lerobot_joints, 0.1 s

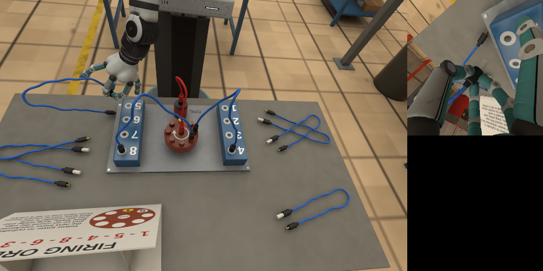R joints 9 31 120 -61 31 32, 528 -190 951, 12 -48 -87, 97 23 0, 15, tips 0 -15 146, 89 -29 145, 8 11 145, -12 14 147, -89 -29 145. Torso joints 755. Base. Camera 1055 62 1537, -54 9 -84, -2 99 12
{"j1.pos": 9.0, "j2.pos": 30.9, "j3.pos": 120.4, "j4.pos": -61.4, "j5.pos": 31.4, "j6.pos": 32.2, "grip.pos": 10, "thumb_x.pos": 0.0, "thumb_y.pos": -14.8, "thumb_z.pos": 145.5, "index_x.pos": 89.3, "index_y.pos": -29.3, "index_z.pos": 144.8, "middle_x.pos": 8.1, "middle_y.pos": 11.1, "middle_z.pos": 145.1, "ring_x.pos": -12.4, "ring_y.pos": 13.8, "ring_z.pos": 146.8, "little_x.pos": -89.2, "little_y.pos": -28.6, "little_z.pos": 144.9, "t1.pos": 755.0, "forward.pos": 0.0, "left.pos": 0.0, "turn_left.pos": 0.0}

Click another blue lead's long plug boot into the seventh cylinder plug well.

{"j1.pos": 2.9, "j2.pos": 35.4, "j3.pos": 111.8, "j4.pos": -59.4, "j5.pos": 41.1, "j6.pos": 37.8, "grip.pos": 0, "thumb_x.pos": -1.0, "thumb_y.pos": -4.2, "thumb_z.pos": 139.1, "index_x.pos": 89.0, "index_y.pos": -29.1, "index_z.pos": 144.9, "middle_x.pos": 5.5, "middle_y.pos": 8.9, "middle_z.pos": 143.5, "ring_x.pos": -3.4, "ring_y.pos": 1.7, "ring_z.pos": 138.8, "little_x.pos": -89.3, "little_y.pos": -28.5, "little_z.pos": 144.9, "t1.pos": 754.9, "forward.pos": -0.1, "left.pos": -0.1, "turn_left.pos": 0.0}
